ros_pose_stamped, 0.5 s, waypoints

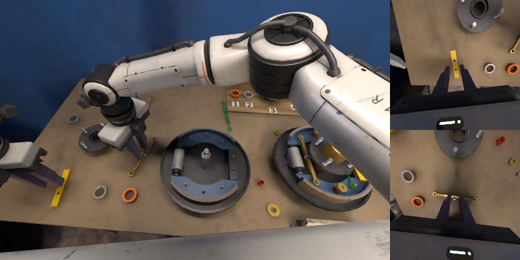R 412 144 37, 0 0 -100, 89 -45 0, 25. L 324 375 50, 0 0 -100, 2 -100 0, 32. Base. Head -4 54. Camera 143 -5 506, 58 -4 -81, -7 -100 0
right_pose: {position: {x: 0.4115, y: 0.1438, z: 0.0369}, orientation: {x: 0.852, y: 0.523, z: 0.001, w: 0.001}}
right_gripper: {position: 0.0245}
left_pose: {position: {x: 0.3241, y: 0.3750, z: 0.0499}, orientation: {x: 1.000, y: 0.008, z: -0.001, w: 0.001}}
left_gripper: {position: 0.0319}
base: {forward: 0.0000, left: 0.0000, turn_left: 0.000}
head: {pan: -0.074, tilt: 0.947}

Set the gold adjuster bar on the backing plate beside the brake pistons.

right_pose: {position: {x: 0.4110, y: 0.1435, z: 0.0230}, orientation: {x: 0.852, y: 0.523, z: 0.000, w: 0.000}}
right_gripper: {position: 0.0000}
left_pose: {position: {x: 0.3241, y: 0.3748, z: 0.0501}, orientation: {x: 1.000, y: 0.008, z: -0.001, w: 0.001}}
